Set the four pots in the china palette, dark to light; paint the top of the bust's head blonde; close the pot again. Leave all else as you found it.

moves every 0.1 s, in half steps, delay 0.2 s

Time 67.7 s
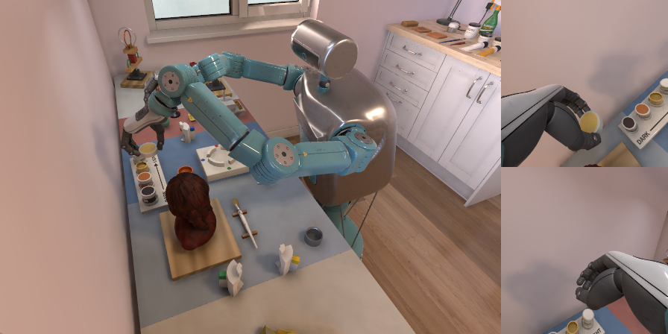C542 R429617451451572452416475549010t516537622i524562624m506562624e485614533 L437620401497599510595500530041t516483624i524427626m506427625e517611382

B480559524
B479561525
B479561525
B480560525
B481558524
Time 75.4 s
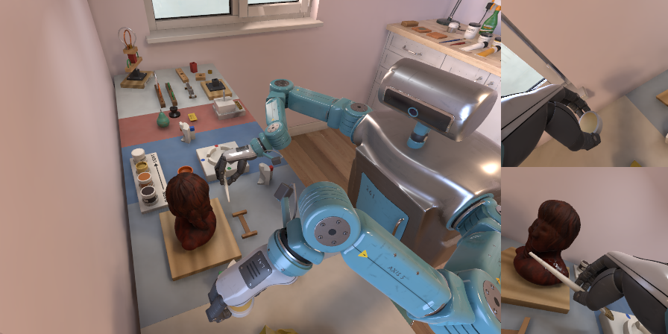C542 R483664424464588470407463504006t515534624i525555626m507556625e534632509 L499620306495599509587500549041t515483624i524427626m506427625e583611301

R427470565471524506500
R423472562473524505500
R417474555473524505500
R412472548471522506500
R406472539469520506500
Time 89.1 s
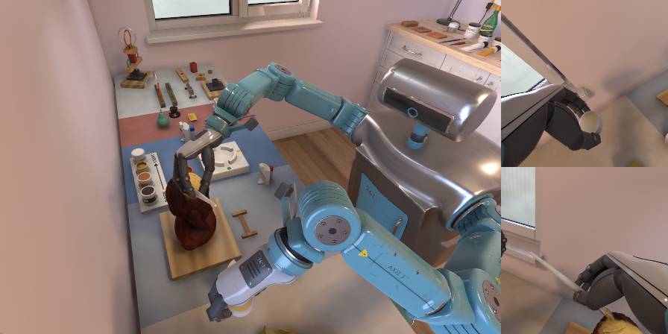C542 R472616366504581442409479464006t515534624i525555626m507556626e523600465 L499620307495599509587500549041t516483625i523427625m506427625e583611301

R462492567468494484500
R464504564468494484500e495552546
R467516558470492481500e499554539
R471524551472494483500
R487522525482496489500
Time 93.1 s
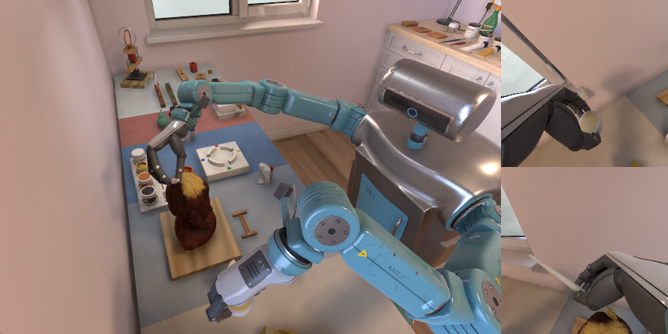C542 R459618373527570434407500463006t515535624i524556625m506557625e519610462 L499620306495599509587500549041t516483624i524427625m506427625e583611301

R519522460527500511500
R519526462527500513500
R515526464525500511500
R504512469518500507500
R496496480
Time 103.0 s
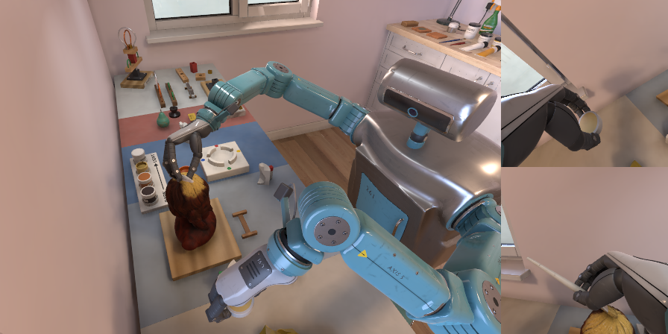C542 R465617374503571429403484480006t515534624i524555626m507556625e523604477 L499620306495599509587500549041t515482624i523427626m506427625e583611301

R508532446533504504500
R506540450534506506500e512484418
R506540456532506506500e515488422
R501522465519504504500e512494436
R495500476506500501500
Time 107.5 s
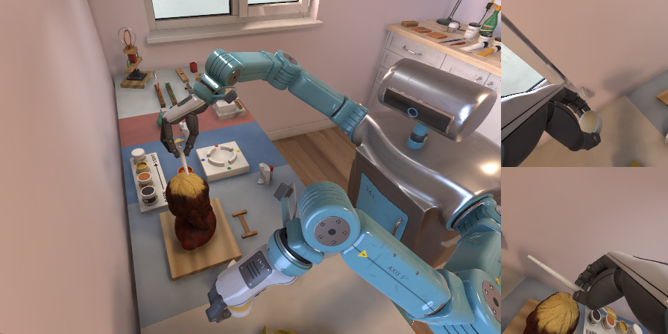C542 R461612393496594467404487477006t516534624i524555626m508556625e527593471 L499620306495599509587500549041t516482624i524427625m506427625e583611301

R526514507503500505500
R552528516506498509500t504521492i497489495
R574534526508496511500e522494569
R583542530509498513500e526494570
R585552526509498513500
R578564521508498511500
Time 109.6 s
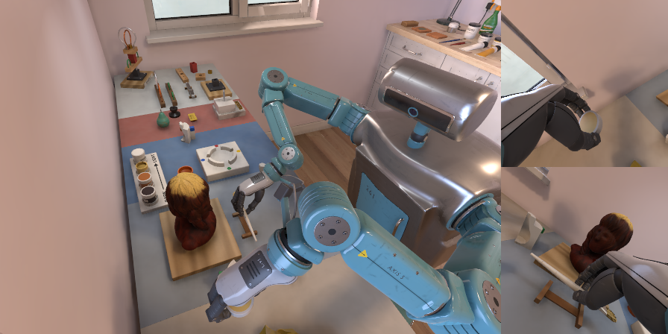C542 R500677400475595480409469471006t516534624i525556626m507556625e523613485 L499620306495599509587500549041t516482624i524427625m506427625e583611301

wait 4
R498500500
Rt502520492
hold
hold
R500516502502498502500
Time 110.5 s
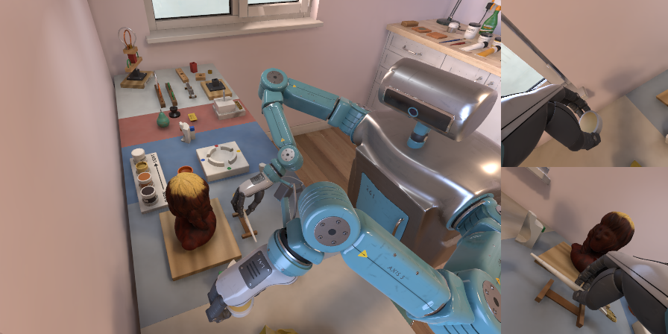C542 R500678400475595480409470471006t516534624i525556626m506556625e522613485 L499620306495599509587500549041t516482624i524427625m506427625e583611301

R500530502505494503500e496508489
R500532500504494501500e495508487
R500522498e496510491
R502518500
R500514500
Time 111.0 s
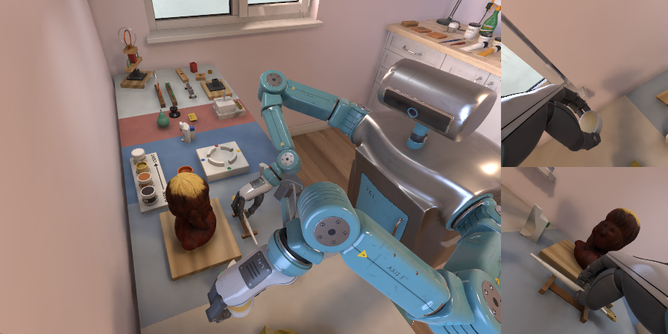C542 R500683401474595481411469468006t516535624i525556626m506556625e522614483 L499620306495599509587500549041t516482624i524427625m506427625e583611301

R500508500
hold
hold
R500500500502500502500
hold
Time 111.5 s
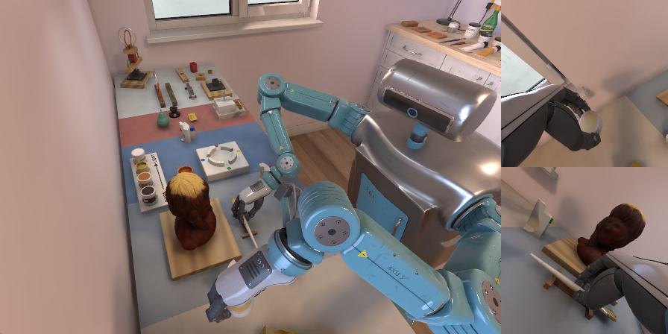C542 R500686401474595481411469467006t516535624i525556626m506556625e521616483 L499620306495599509587500549041t516482624i524427625m506427625e583611301

R500500500500500500500
Rt501515495i497492497m499493497
Rt500505499i499497499m500498499
Rt500499500i500501500m500501500
Rt500499500i501501500
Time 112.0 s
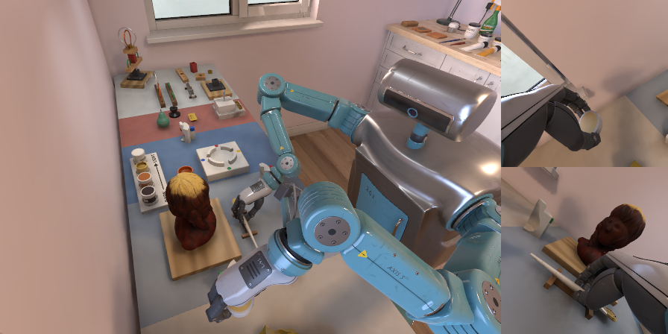C542 R500686401474595482411469467007t516534624i525556626m506556626e521616482 L499620306495599509587500549041t516482624i524427625m506427625e583611301

Rt500499500i500502500m500502500
Rt500498500i500502500m500502500
Rt500495500i500507500m500507500
Rt500492500i500510500m500509500
Rt500495500i499508500
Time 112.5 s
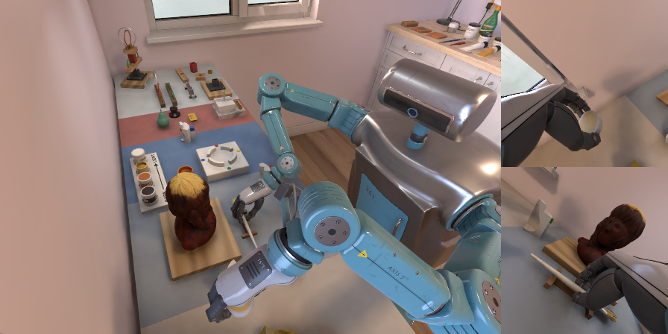C542 R500686401474595482411469467013t516531624i525559626m506559626e521616482 L499620306495599509587500549041t516482624i524427625m506427625e583611301

Rt500499500
Rt500501500
hold
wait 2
R505476505
R510452508
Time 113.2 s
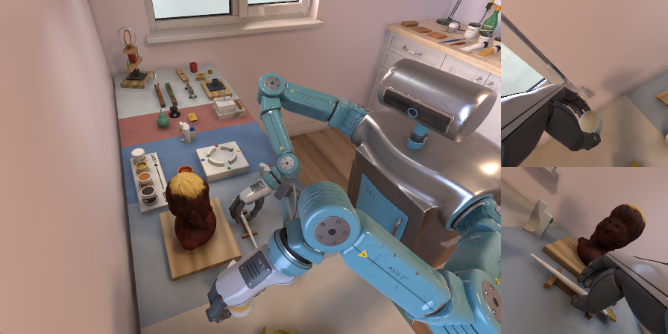C542 R500686401474595482411469467026t516526624i524568626m506568626e521616482 L499620306495599509587500549041t516482624i524427625m506427625e583611301

R498438511496502499500
R480432512491504496500e524466538
R465422519485506495500e533470553
R463416528482508493500e537482564 Li498509498m500507498
R478414541478508492500e545492575
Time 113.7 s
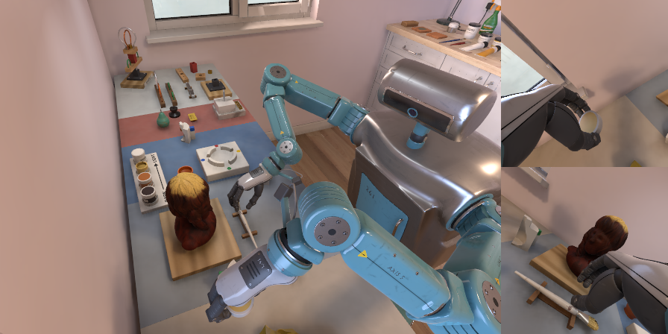C542 R498671403475594478410469470026t516526624i524568626m506568626e525610489 L499620306495599509587500549041t516482624i524427625m506427625e583611301

R491414549478508492500e552496579
R496410552476508492500
R493414548476510491500i500499499 Lt501484497
R487428537478508492500e530526541 Lt501481496i499510498m500508498
R484446523482506493500e517522525 Lt501479496i498511498m500509498
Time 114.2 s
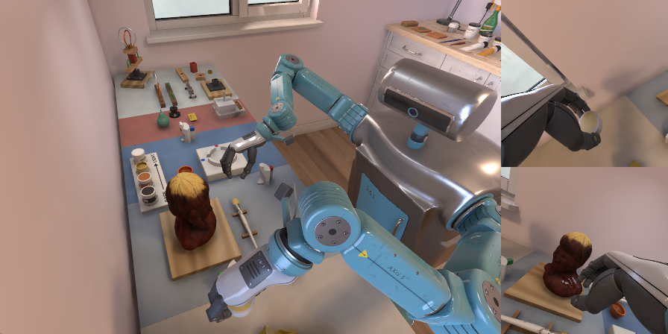C542 R494647414480589460405471484026t516526624i524568626m506568626e537608508 L499620306495599509587500549041t516482624i524427625m506427625e583611301

R488472513e509508513 Lt501481496i499510498m500508498
Re502498502 Lt501485498i499508499m500506499
hold
hold
Lm500507498
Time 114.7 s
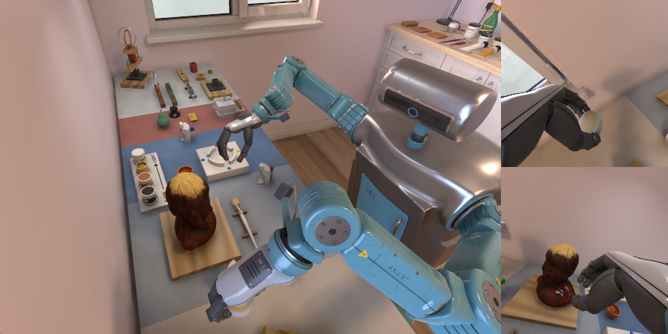C542 R491637419482586452404474490026t516526624i524567625m506568626e542612515 L499620306495599509587500549041t516482624i524427626m506427625e583611301

hold
R500500500498500500500 B500498500
B500494500
R498502502500500500500 B501488500
B501481500
B501475500
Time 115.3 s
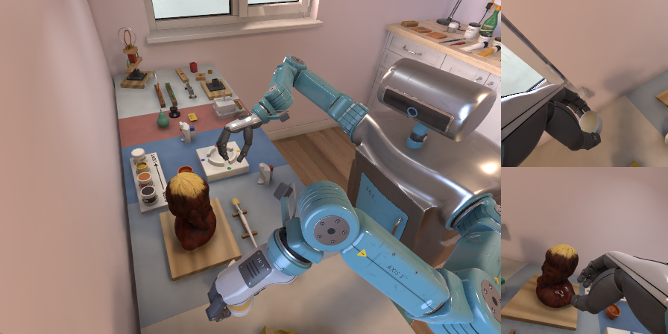C542 R491637419481585452404474491026t516526624i524567625m506568626e542612516 L499620307495599509587500549041t516482624i524427626m506427625e583611302

B502469500
B502463500
B502458500
B502453499
B502448499
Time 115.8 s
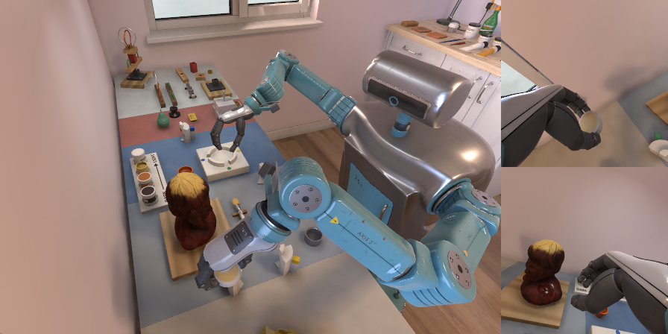C542 R484638433481586452404474491026t516526624i524567625m506568626e535612530 L492620321495599509587500549041t516482624i524427626m506427625e576611316

B503444500
B503441500
B503438500
B503435500
B503433500
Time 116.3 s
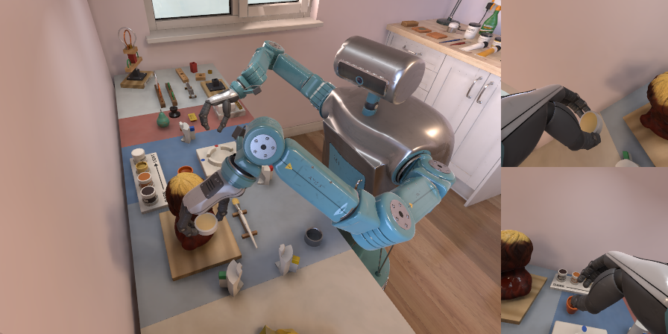C542 R472638461481586452404474491026t516526624i524567625m506568626e523612557 L479620348495599509587500549041t516482624i524427626m506427625e564611343

R500500500 B503431499
B503430499
B503430500
B504430500
B504430500
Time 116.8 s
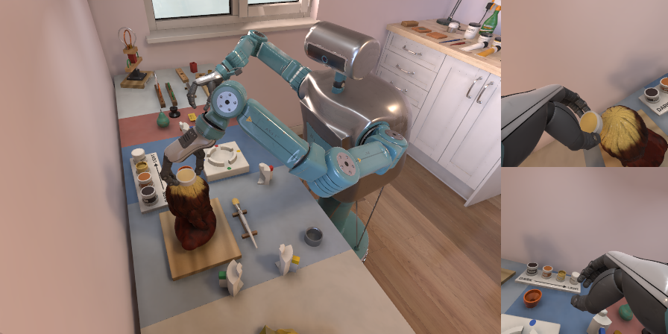C542 R456638496481586452404474491026t516526624i524567625m506568626e507612592 L463620383495599509587500548041t516482624i524427626m506427625e547611378

B503431500
B503433500
B503436499
Lt500485497 B503439499
B503443500
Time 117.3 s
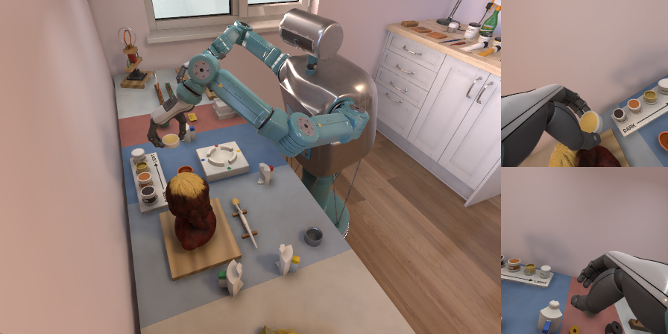C542 R440637531481586452404474491026t516526624i524567625m506568626e491612627 L447620419495599509587500548041t516482624i524427626m506427625e531611413

B503446500
B502450500
B502455500
B502461500
B502466500
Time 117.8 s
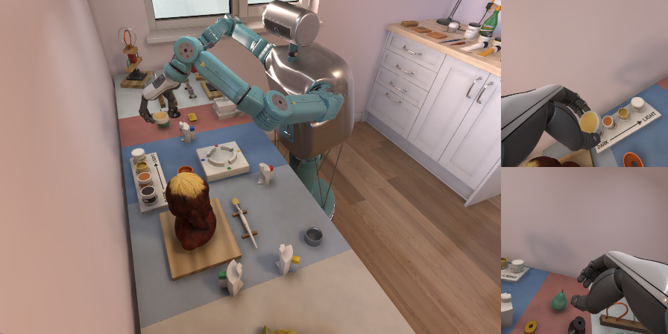C542 R426638560481586452404474491026t516526624i524567625m506568626e478612656 L433620448495599509588500548041t515482624i524427626m506427625e518611442

B501472500
B501478500
B501484500
B500490500
hold
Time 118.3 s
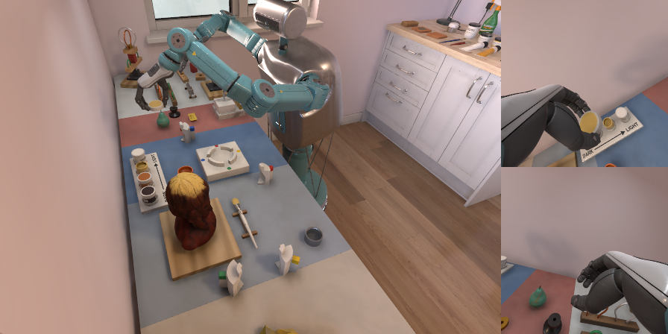C542 R419638577481586452404474491026t516526624i524567625m506568626e470612673 L426620465495599509588500548041t515482624i524427626m506427625e510611459

hold
hold
hold
hold
hold
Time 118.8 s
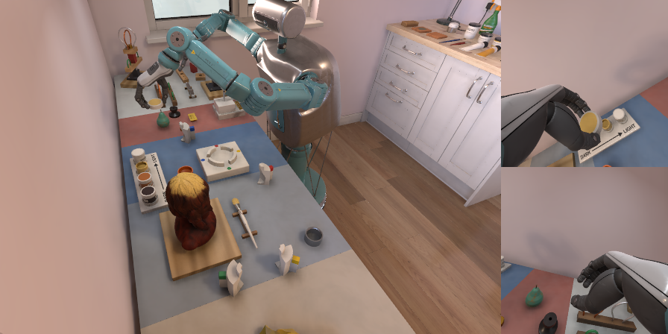C542 R418637579481586452404474491026t516526624i524567625m506568626e469612675 L425620466495599509588500548041t515482624i524427626m506427625e509611461

hold
R500496502 L486530493500498500500
R500494502500498500500 L474560483
R498494502 L467586476500496500500
R498494502500498500500 L466596474500494500500
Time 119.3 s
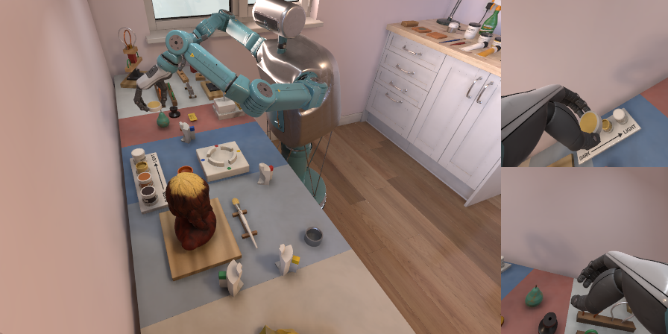C542 R418637579481586452404474491026t516526624i524567625m506568626e469612675 L423624466495599509587500549041t515482624i524427626m506427625e509612461

R500494502500498500500 L464600474500494500500
R500496500500498500500 L462598475500494500500
R500496500 L458594472500494500500
R500496502 L455586468498494502500t501483497i499510498m500508498
L460572473498496502500t501481496i498511498m500509497
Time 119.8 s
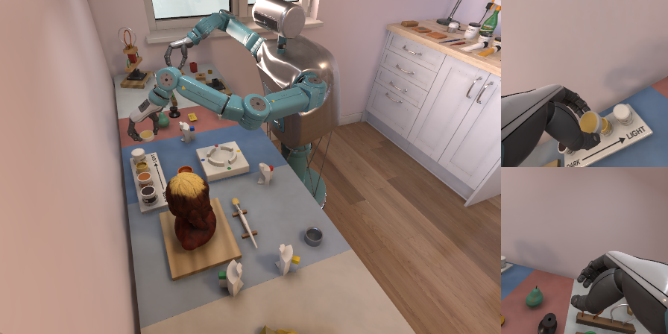C542 R418636579482586452404474489026t516526624i524567625m506568626e470612676 L413650459495599509585499553041t515482624i524427626m506427625e506625461

L469558480498496500500t502478495i498512497m500510496
L481544487m500510497
L491528494t501482497i499510498m500508498
L495514497t501485497i499508498m500506498
L498504498500500502500
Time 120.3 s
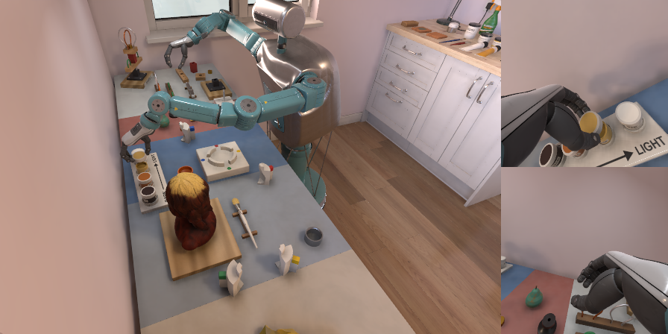C542 R418635580482586452404474489026t516526624i524567625m506568626e470612676 L405667453495600508583500556040t515482624i523427625m506427625e500631469

hold
Li499508499
hold
Lt501482497i499509499m500507499
Lt501485497i499508498
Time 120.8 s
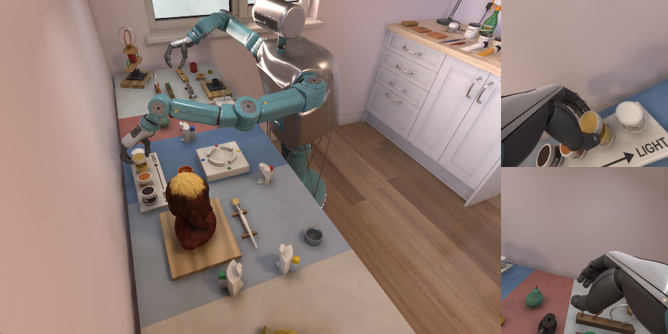C542 R418635580482586452404474489026t516526624i524567625m506568626e470612676 L405668453494599509583500556041t515483624i523427625m506427625e500632469

hold
Lm500507498
hold
hold
R502500498
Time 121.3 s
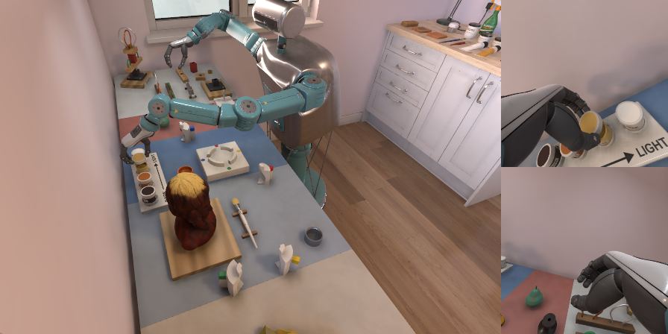C542 R418635580482586452404474489026t516526624i524567625m506568626e470612676 L405668453494599509583500556041t515483624i523427625m506427625e500632469

hold
hold
hold
L500512502493500497500
L501524504489500494500
L499528504489500494500
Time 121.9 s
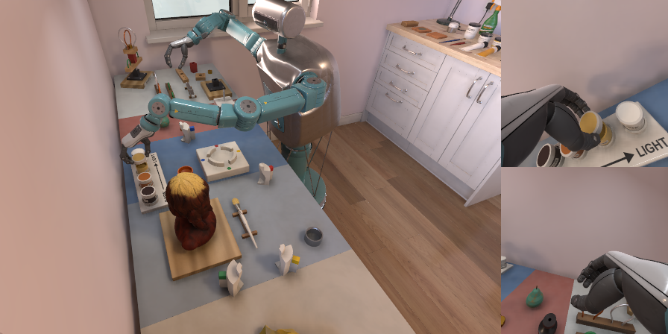C542 R418635579482586452404474489026t516526624i524567625m506568626e470612676 L405668453494599508583501556041t515483624i523427625m506427625e500632469

L498524502491500498500
L500522500496500499500
L502520500e501502496
L500512500
hold
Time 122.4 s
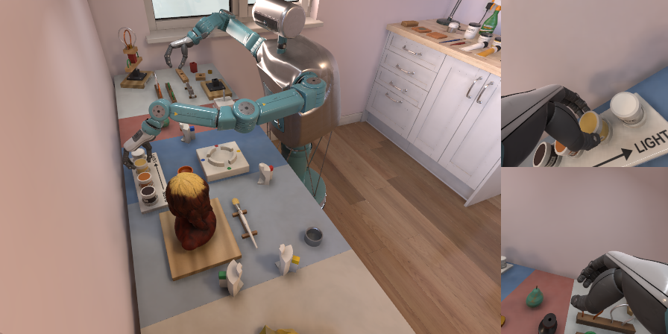C542 R418635579482586452404474489026t516526624i524567625m506568626e470612676 L405675453498600500583502556041t515483624i523427625m506427625e499634471

Lt501482497i499509499m500508498
Lt501480496i499510498m500509497
L500504500t502473494i499513497m500512496
L500510500t504459486i498521494m499519493
L500514500t505453481i497524493m499522491
L500520500t505452480i497525492m499523491
L500526500
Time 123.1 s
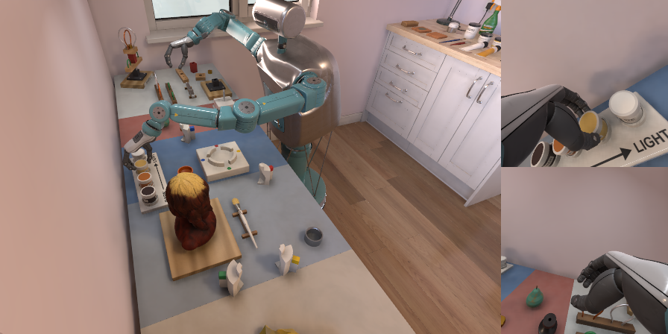C542 R418635579482586452404474489026t516526624i524567625m506568626e470612676 L405675453497600500583502556039t515482624i524428625m506428625e499634470

L500532498
L500536498
hold
hold
hold
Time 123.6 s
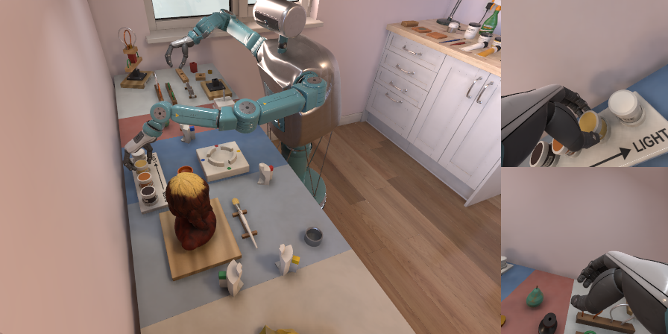C542 R419635580482586451404474489026t516526624i524567625m506568626e470612676 L405676453496600500583503556038t515481624i525428625m506428625e499635470

hold
L500524498
L500510498
L498498500
L500488500
L500488500
Lt505458484i497521494m499520492
Lt504465489i497518495m500517494
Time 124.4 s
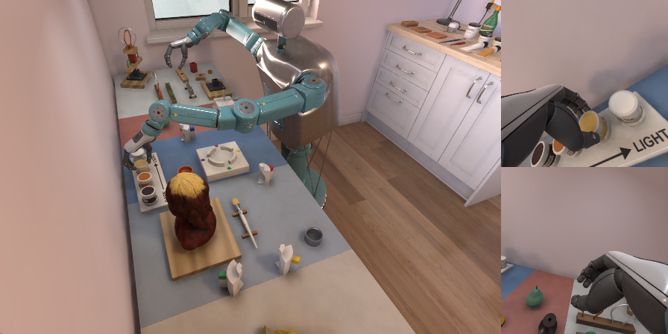C542 R418635579482586452404474489026t516526624i524567625m506568626e470612676 L405675453498600501583501556038t515481624i525428625m506428625e499634470

hold
hold
hold
L500506500
L500510500t502472493i498514497m499513496
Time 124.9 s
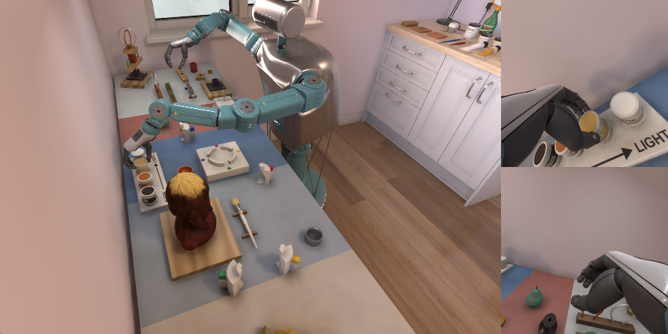C542 R418635579482586452404474489026t516526624i524567625m506568626e470612676 L405674453497600501583502556039t515482624i524428625m507428625e499634470

L500508500t500490499i499505499m500504499
L500504500t500501500i500499500m500499500
Lt500501500i500499500
Lt500501500i500498500m500498500
Lt500501500i500498500m500498500
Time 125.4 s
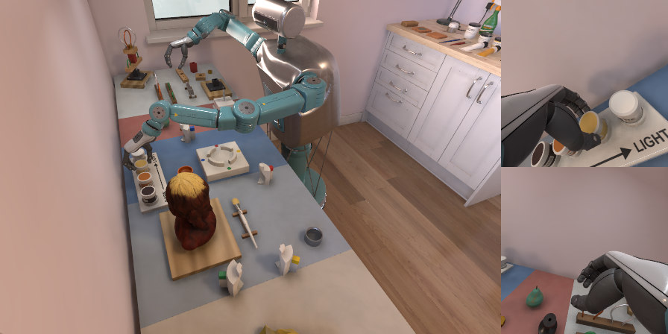C542 R418635579482586452404474489026t516526624i524567625m506568626e470612676 L405675453497600501583502556043t515484624i524427625m506427625e499634470

Lt500505499i500494500m500494500
Lt500508500i500490500m500490500
Lt500505500i500493500m500493500
Lt500502500
Lt500499500
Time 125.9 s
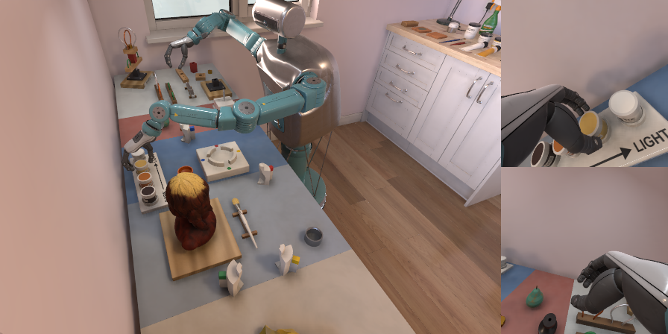C542 R418635579482586452404474489026t516526624i524567625m506568626e470612676 L405675453497600501583502556057t515490624i524418625m506418625e499634470

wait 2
L500472500
L504444499500498502500t500502500i500497500m500497500
L512436498505494507500t500506500i500494500m500494500
L523442491513488514500
L533444490518482519500
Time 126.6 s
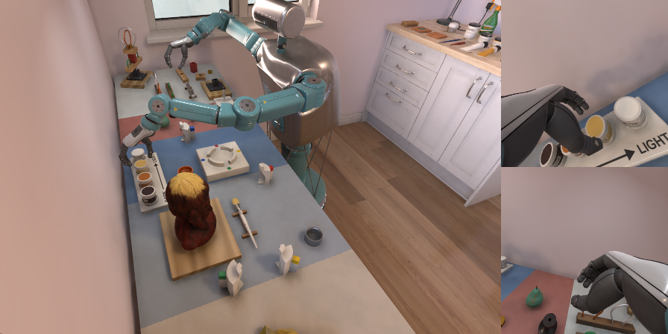C542 R418635579482586452404474489026t516526624i524567625m506568626e470612676 L405668453496600501582503557061t515491624i524415625m506415625e499632470

L541446490521480522500
L543450490521478522500e557502440
L543454490521478522500
L535460491518482519500
L525470493513488514500
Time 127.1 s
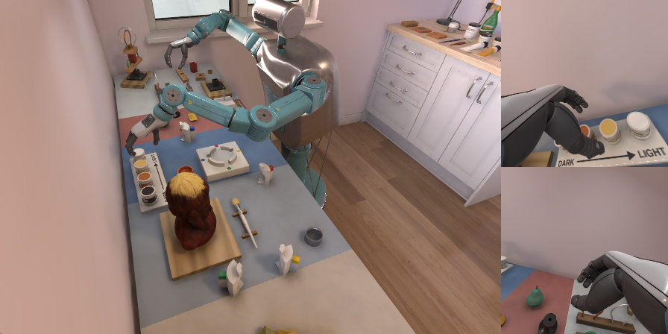C542 R418635579482586452404474489026t516526624i524567625m506568626e470612676 L414653451475596515570507571070t515496624i524411625m506411625e511632455

L512484498507494507500
L504496499502498502500
hold
hold
hold
